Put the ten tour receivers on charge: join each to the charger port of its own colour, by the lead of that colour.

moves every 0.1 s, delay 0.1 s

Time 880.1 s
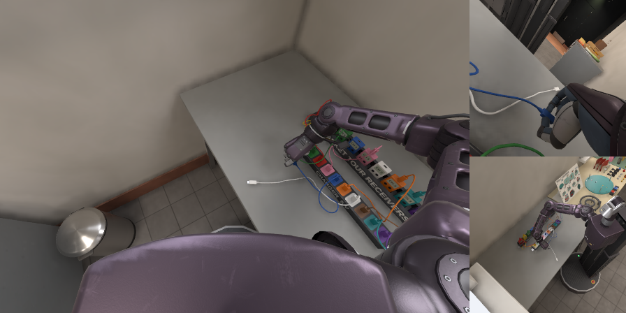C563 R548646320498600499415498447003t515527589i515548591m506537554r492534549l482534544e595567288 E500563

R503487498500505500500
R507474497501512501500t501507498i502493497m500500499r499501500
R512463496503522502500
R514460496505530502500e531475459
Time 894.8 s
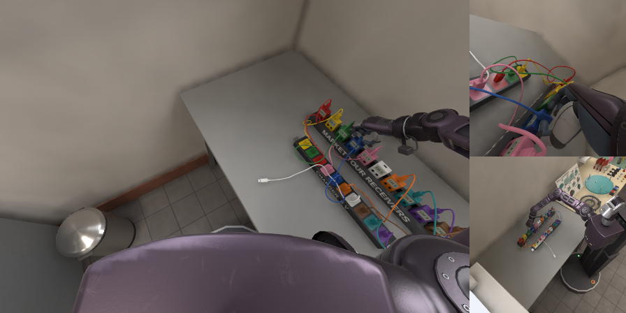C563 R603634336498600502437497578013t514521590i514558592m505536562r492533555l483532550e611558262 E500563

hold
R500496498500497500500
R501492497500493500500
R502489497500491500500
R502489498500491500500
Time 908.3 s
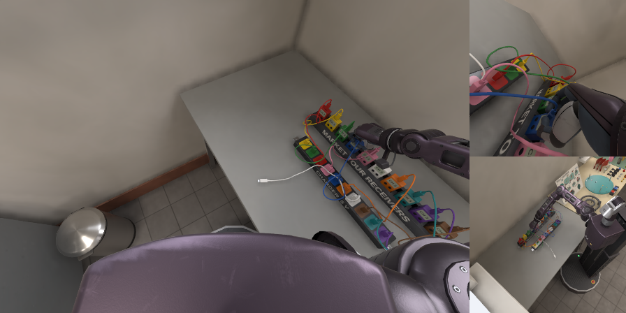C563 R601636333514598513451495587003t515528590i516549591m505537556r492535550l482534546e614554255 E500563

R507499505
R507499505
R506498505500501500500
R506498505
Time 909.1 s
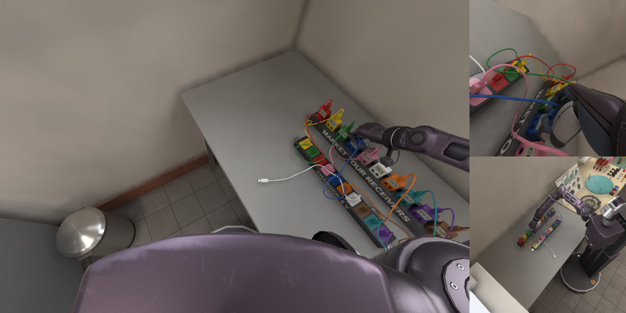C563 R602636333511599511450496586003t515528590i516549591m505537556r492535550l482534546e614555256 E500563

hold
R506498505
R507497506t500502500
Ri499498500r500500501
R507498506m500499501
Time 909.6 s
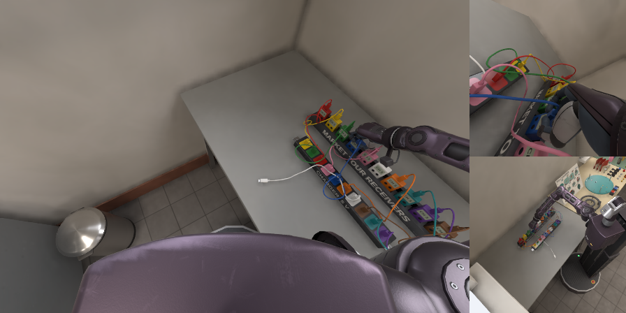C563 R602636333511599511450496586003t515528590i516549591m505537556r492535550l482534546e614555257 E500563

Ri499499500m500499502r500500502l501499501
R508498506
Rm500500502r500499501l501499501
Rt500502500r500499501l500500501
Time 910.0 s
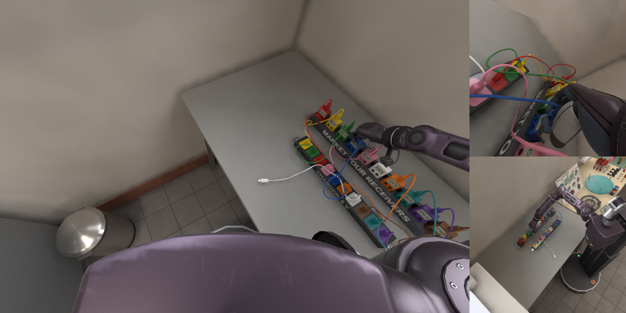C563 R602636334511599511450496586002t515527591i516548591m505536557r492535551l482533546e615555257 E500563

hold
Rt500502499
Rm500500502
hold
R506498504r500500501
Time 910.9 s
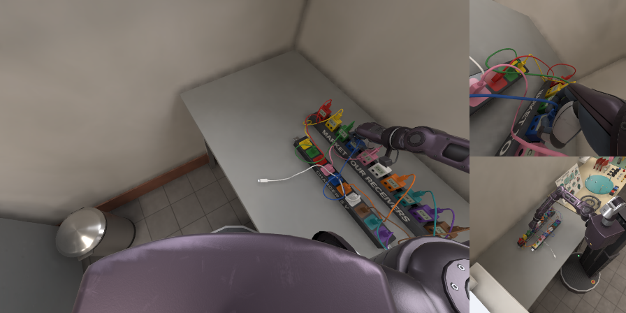C563 R601636333511599512450495587003t515527590i516548591m505536559r492534553l482533547e614554256 E500563

R504501503
R506500504
R505499503
R505498504
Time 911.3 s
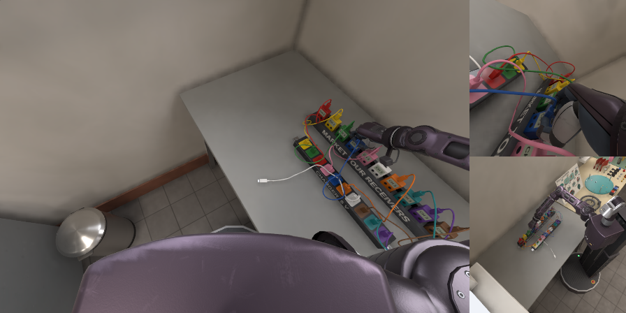C563 R602636334511599512450495587003t516527590i515549592m505536560r492534553l482533547e614554257 E500563

R507499505
R507499505
R508499505
hold
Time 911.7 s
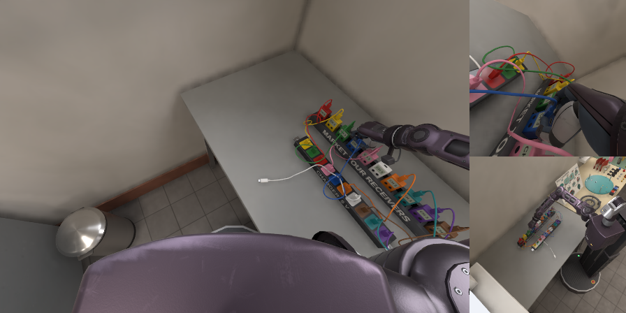C563 R603636335511599512450495586003t517527590i516548591m505536560r492534553l482533547e614554258 E500563

hold
hold
hold
hold
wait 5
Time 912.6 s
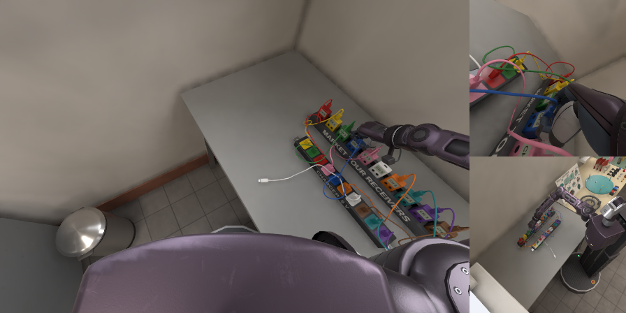C563 R604636335511599512450495586003t517527590i516548591m505536560r492534553l482533547e614554258 E500563

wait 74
R507500505
Rt498504499i500497499
R506500504t498507497i500494497m500500498r500501498l500500499
R505500503t499510496i501492496m500500497r500500498l500500498
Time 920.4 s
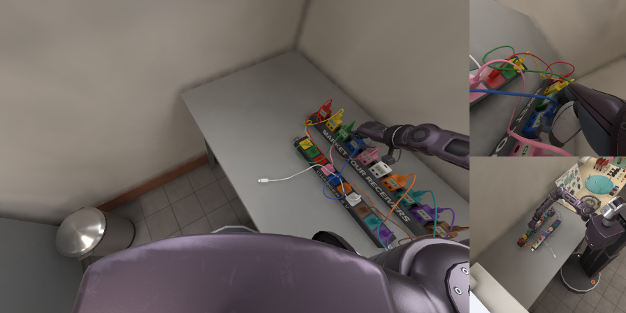C563 R604636335511599512450495586003t517527590i516548591m505536560r492534553l482533547e614554258 E500563

R503500502r500500498
R501500501m500500497r500500498l501501498
R498499500r500500498l501501498
R497498499
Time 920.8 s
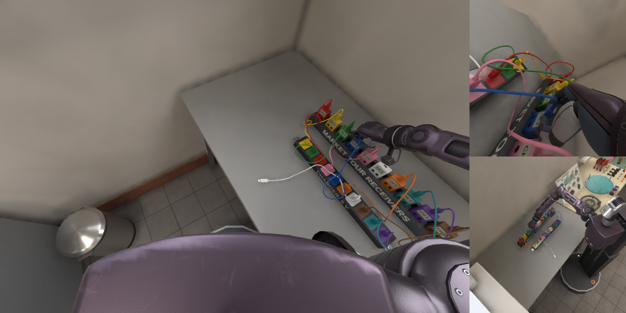C563 R603636334511599513450495587002t517528590i517548591m505536557r492534551l482534545e614554257 E500563

R496495498m500500498r500501498l500500498
R496491498
R497488499
R498487499m500501499r500501499l500501500
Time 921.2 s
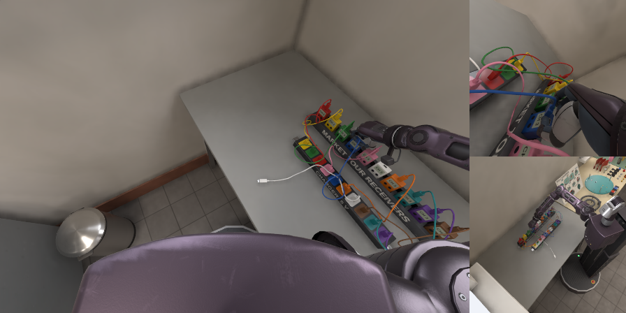C563 R602635334511599513451495587002t516528590i516549591m505536554r492535548l482534543e613553256 E500563

R500488501
R502490502
R504493503499500501500
R506495504
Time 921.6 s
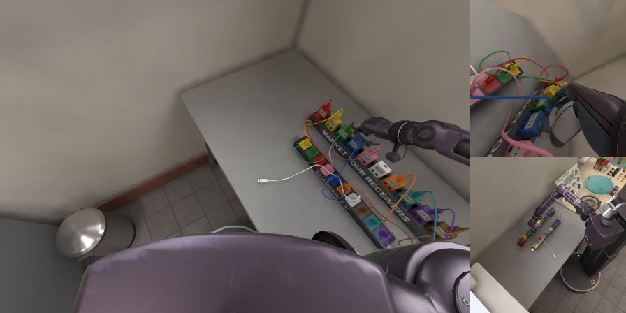C563 R602630334511599512451495587002t515528590i516549591m505537553r492536548l482535543e614552254 E500563

R505498504499500502500
R504499503499500502500
R502499502
hold
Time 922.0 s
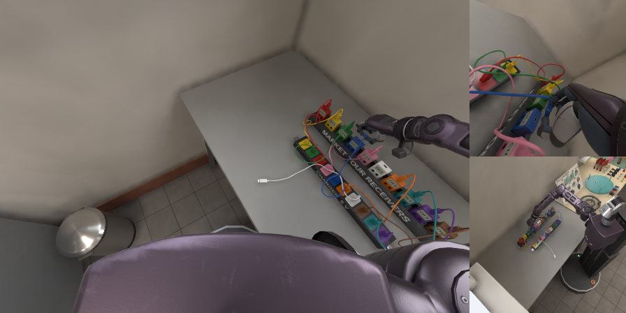C563 R605629335509599511451495587002t515528590i516549591m505537553r492536548l482535543e614552255 E500563

hold
hold
R498499499499500501500t502513494i502488493
R499499499498500503500t503517490i503484489
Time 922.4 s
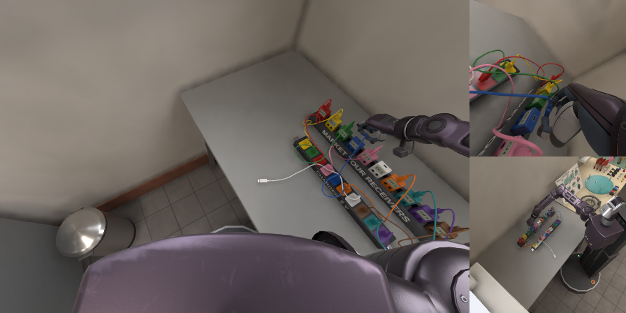C563 R605629336508599511451495587002t515528590i516549591m505537553r492536548l482535543e614552255 E500563

R499500500496500506500t503518490
R499501500494500510500i504484489
R499501500492500514500
R499501500492500515500
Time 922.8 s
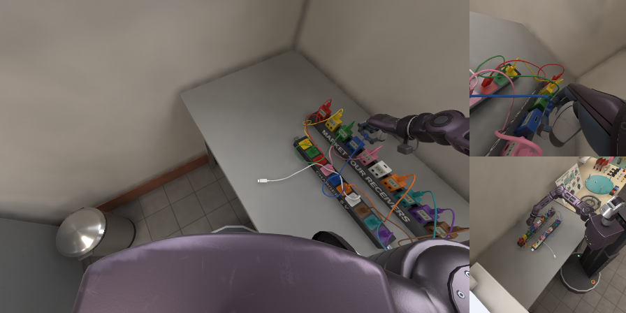C563 R605630335498600504451495587001t516529590i515548591m505537553r492536548l482535543e613553257 E500563

R499501501492500515500
R499502500492500515500
R499501500492500514500
R499501500493500512500
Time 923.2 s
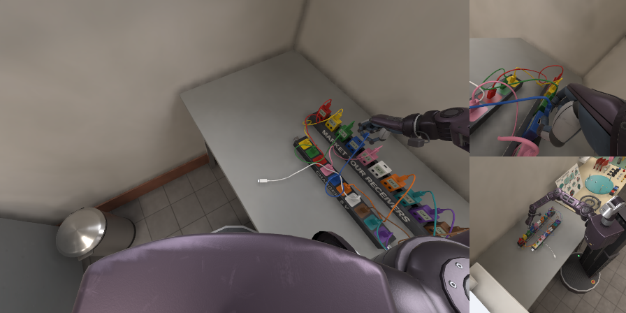C563 R604631335477597494452495588001t516529590i515548591m505537553r492536548l482535543e611556263 E500563

R499501500495500509500
R499501499497501506500e496509506
hold
hold
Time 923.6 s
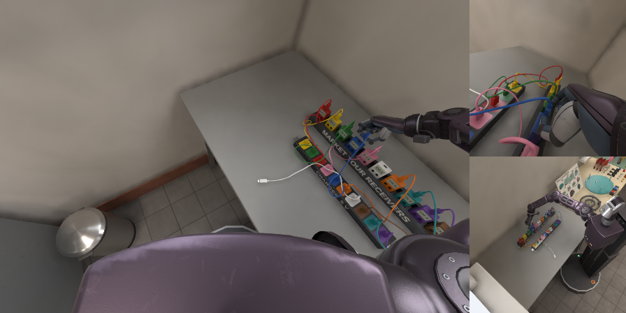C563 R604631335466593488453494588001t516529590i515548591m505537553r492536548l482535543e609560267 E500563

hold
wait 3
R500500500
hold
hold
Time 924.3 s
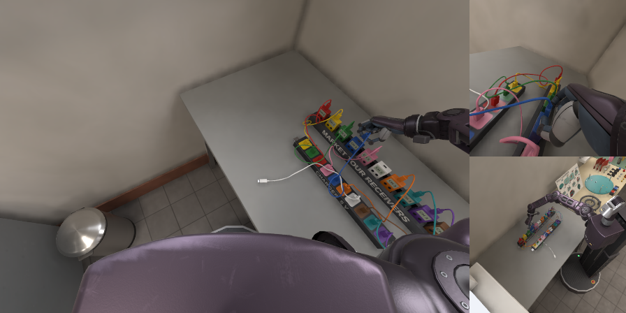C563 R604631335466593488453495588001t516529590i515548591m505537553r492536548l482535543e609561267 E500563

hold
R498500499498500502500t502519488i504483489
R498501499497500505500
R498502500497500507500e494514510
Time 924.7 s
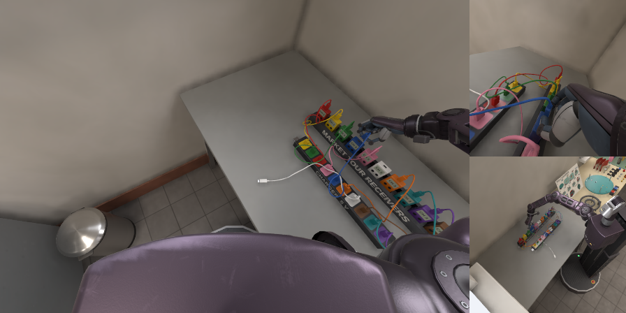C563 R604632335465593487454495588001t517529590i515548591m505537553r492536548l482535543e609561268 E500563

R499502500497500507500
R499503499
R499503499
R498504499
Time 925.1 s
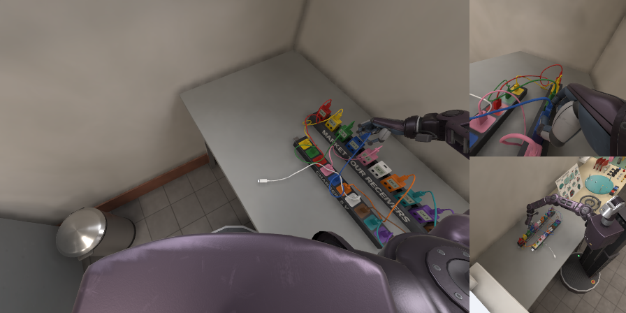C563 R603633335458589484454494589001t517529590i515548591m505537553r492536548l482535543e607565271 E500563

Re498506499
R499502500
hold
R499501500500498500500
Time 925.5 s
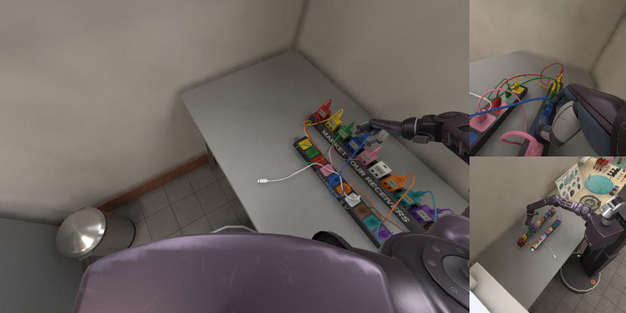C563 R603634335458589484454494589001t517529590i515548591m505537553r492536548l482535543e606567271 E500563

R499500500500497500500
R498500499500501500500e501505499
R498500498500505500500e504502488
R499500499498503499500e501502495
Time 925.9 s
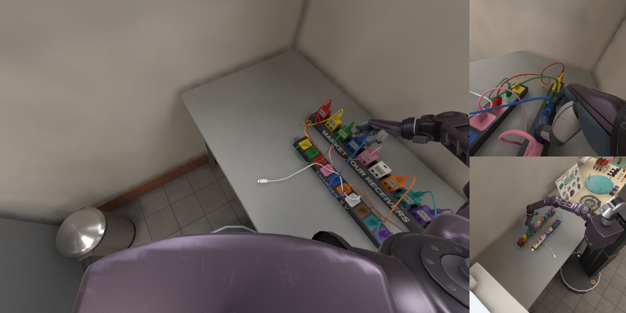C563 R603635335458589483454494588001t517529590i515548591m505537553r492536548l482535543e605568272 E500563

R499500500497499498500
R499500501498496501500
R499501500500496505500
R499501499504499504500
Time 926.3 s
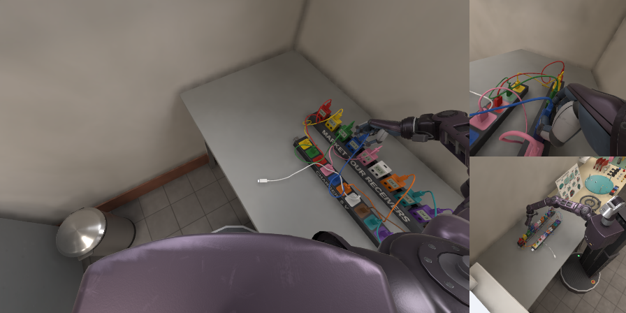C563 R603635335457588481453496588001t517529590i515548591m505537553r492536548l482535543e605569272 E500563

R499501498506502500500e504504487
R498501497504504495500
R498501498501505493500
R498501500498502495500
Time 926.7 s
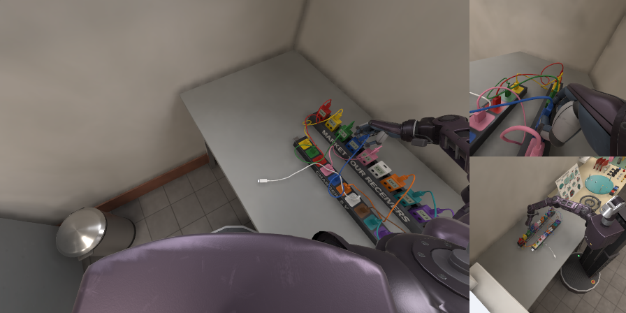C563 R603635335458590487455492589001t517529590i515548591m505537553r492536548l482535543e606571270 E500563

R499501501496498499500
R499502501497497502500
R499502500500498502500
hold
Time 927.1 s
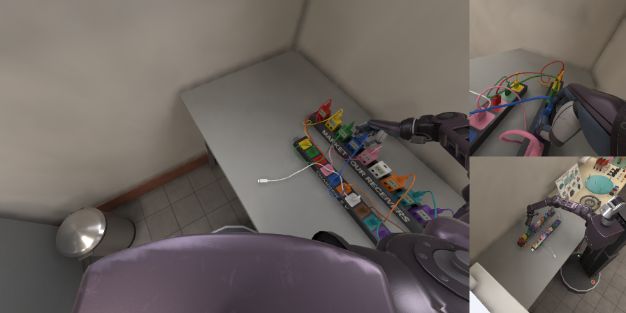C563 R604635335459590484454495588001t517529590i515548591m505537553r492536548l482535543e606570270 E500563

hold
hold
R499501499501500498500
R499501499503500495500t501518490
R498501499503499494500
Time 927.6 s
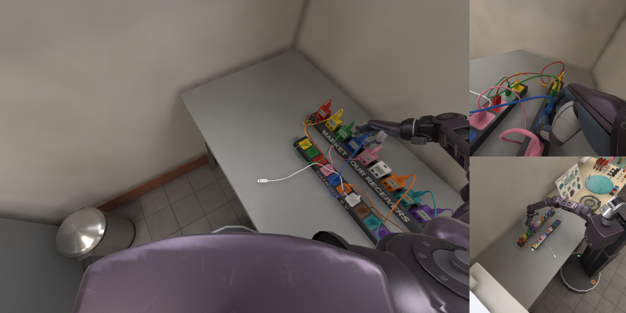C563 R604635335459590485454494588001t517529590i515548591m505537553r492536548l482535543e606570270 E500563

R498502499503499494500
R498502499503501495500
R499502499502502496500
R499502499t500517490i503484490
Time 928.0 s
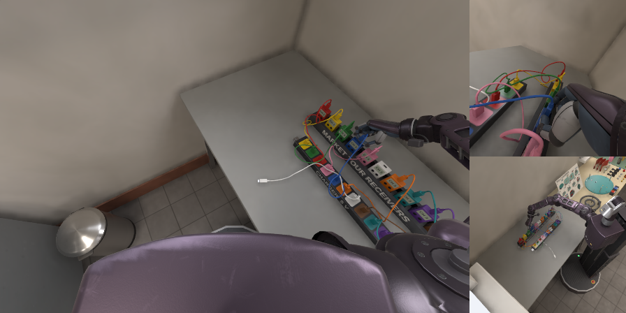C563 R604635335466593489453493588001t517529590i515548591m505537553r492536548l482535543e608568266 E500563

R499502500500500499500
R499502500500499499500
hold
hold
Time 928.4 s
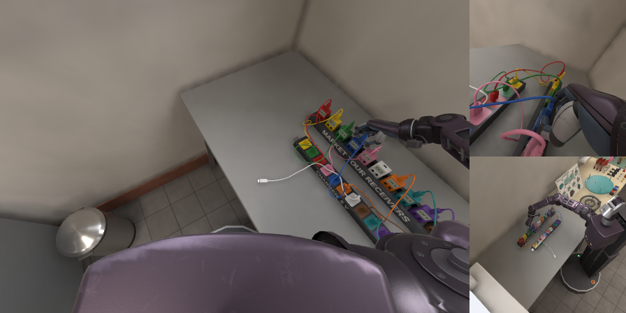C563 R604635335468594490453494588001t516529589i516548591m505537553r492536548l482535543e609567265 E500563

R499501500
R499500500
R498499499498500501500
R498498499497500503500
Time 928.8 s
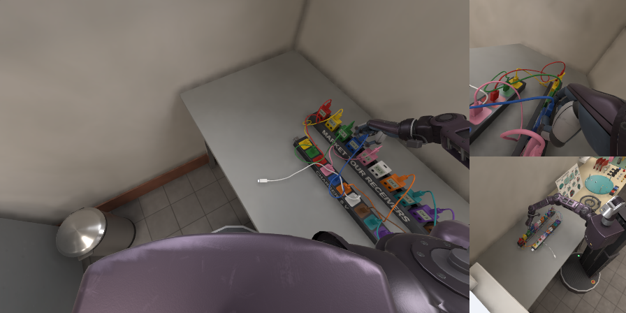C563 R604635335468594490453494588001t516529590i516548591m505537553r492536548l482535543e609567265 E500563

R498498500496500504500
R499499500496500504500
hold
R499500500499500501500
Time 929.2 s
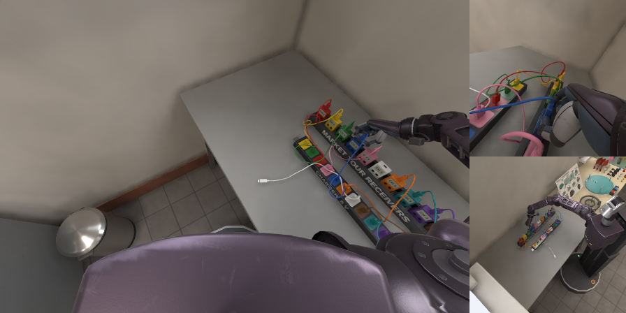C563 R603635335464592485453496588001t515529590i516548591m505537553r492536548l482535543e607568267 E500563

R499501500
hold
R498501500500498500500
R498501500500497500500
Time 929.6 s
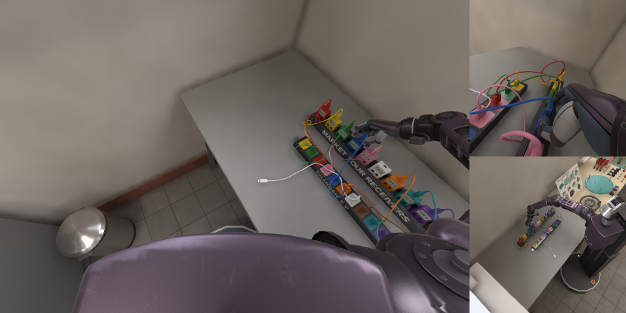C563 R603635335463591485453496588001t515529590i516548591m505537553r492536548l482535543e607569268 E500563

R499501500500501500500
R500501498500505500500
R500502498500503500500
R499502500500498500500
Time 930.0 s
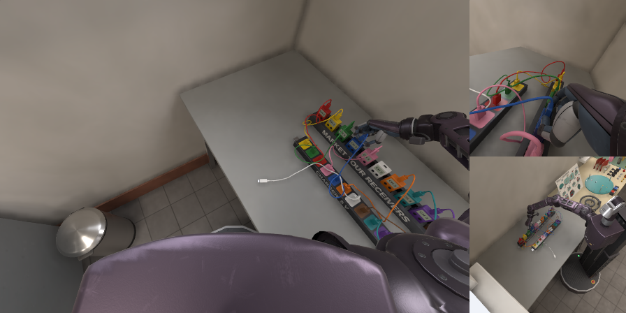C563 R603635335462591485454496589001t515529590i516548591m505537553r492536548l482535543e607569268 E500563

hold
R498503500t503517491i503483489
R499503499500501499500
hold
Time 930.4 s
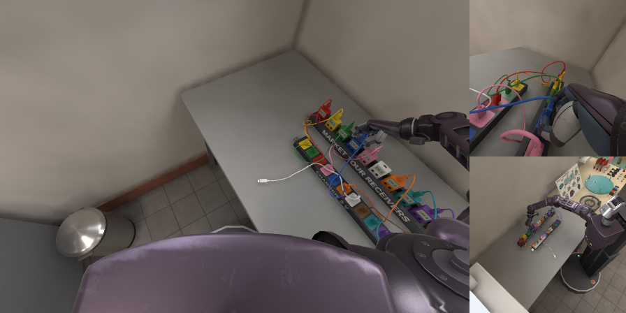C563 R603635335462591485453495588001t516529589i516548591m505537553r492536548l482535543e607569269 E500563

R499503500
hold
hold
hold
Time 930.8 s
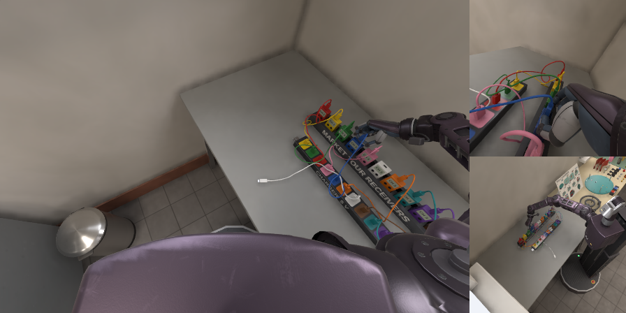C563 R603635335463592485454495589001t517529589i515548591m505537553r492536548l482535543e607569268 E500563

hold
hold
hold
hold
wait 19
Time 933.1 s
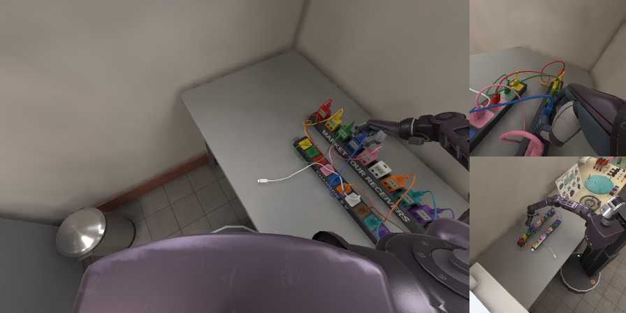C563 R603635335463592485454495589001t517529589i515548591m505537553r492536548l482535543e607569268 E500563

hold
hold
hold
hold
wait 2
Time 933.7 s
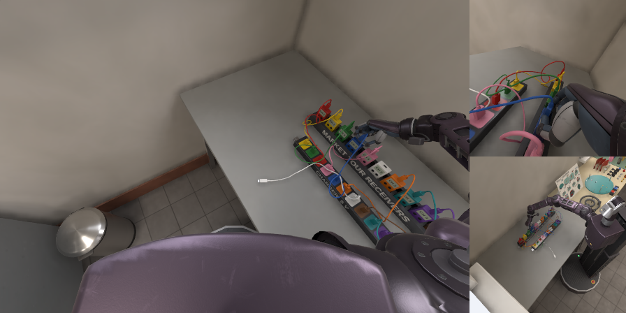C563 R603635335463592485454495589001t517529589i515548591m505537553r492536548l482535543e607569268 E500563

hold
hold
R500500499t500515493i503485491
R500497499500499500500t500513494i503486492
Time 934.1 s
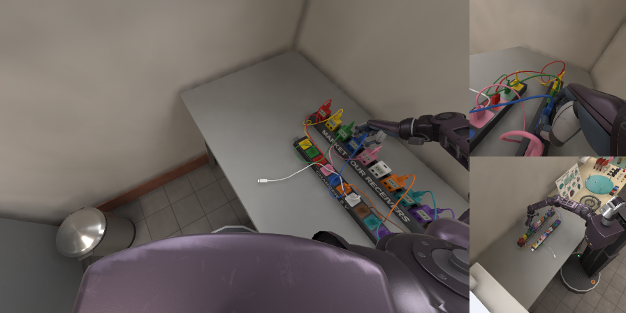C563 R603635335463592485454495589001t517529589i515548591m505537553r492536548l482535543e607569268 E500563

R500494500501499498500t500512495i503488493
R499492500503500495500t500511495i502488493
R498488500505500492500i502489494
R498485500507500489500t500510495
